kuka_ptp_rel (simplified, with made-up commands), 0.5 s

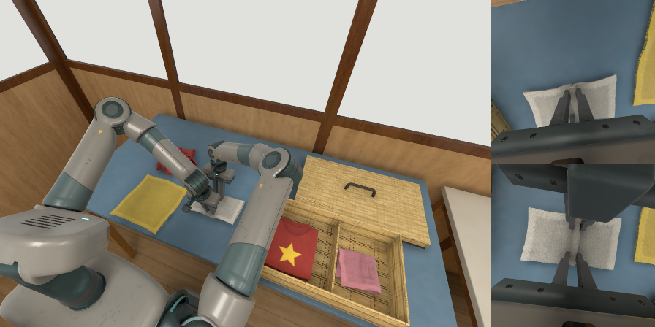R joints 110 8 -122 88 -57 67 65, 575 7 799, -17 0 -99, 0 100 0, 17. L joints 116 11 -121 121 89 -58 107, 493 6 800, 18 0 -98, 0 100 0, 17. Torso joints 553. Base. Camera 59 -334 1658, 64 26 -72, 38 -92 1

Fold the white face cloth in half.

R: PTP_REL {A1 0.08, A2 0.09, A3 -0.02, A4 0.11, A5 -0.06, A6 -0.08, A7 0.09}
R: GRIP(5.5)
L: PTP_REL {A1 -0.10, A2 0.22, A3 0.08, A4 -0.30, A5 0.64, A6 -0.02, A7 -0.77}
L: GRIP(6.3)
